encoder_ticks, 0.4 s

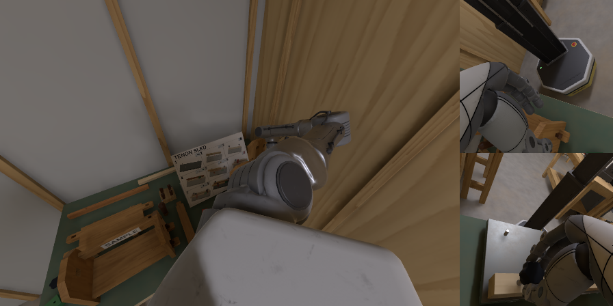R joints -56 67 22 83 107 -89 -148, -9 -708 927, 0 -1 -100, -27 96 -1, 26, tips 15 30 133, 27 72 135, 7 72 135, -11 47 60. L joints 103 44 -116 87 -41 64 44, 570 75 1139, 31 -10 -95, 94 16 29, 44, tips 14 -21 134, 25 -81 135, 7 -81 136, -11 -44 71. Torso joints 890. Base. Head -75 42. Camera 76 -84 1596, 20 -72 -67, -96 -26 0
1412,2811,2302,2994,3270,1031,364,26,15,30,133,27,72,135,7,72,135,-11,47,60,3221,2544,730,3033,1578,2774,2547,44,14,-21,134,25,-81,135,7,-81,136,-11,-44,71,890,0,0,2048,1199,2522

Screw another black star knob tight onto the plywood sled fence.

1437,2803,2280,2976,3257,1033,357,12,10,68,117,23,51,127,6,53,127,-11,46,61,3221,2545,730,3034,1578,2774,2547,44,13,-21,134,25,-82,135,7,-81,136,-11,-44,71,890,0,0,2048,1199,2522
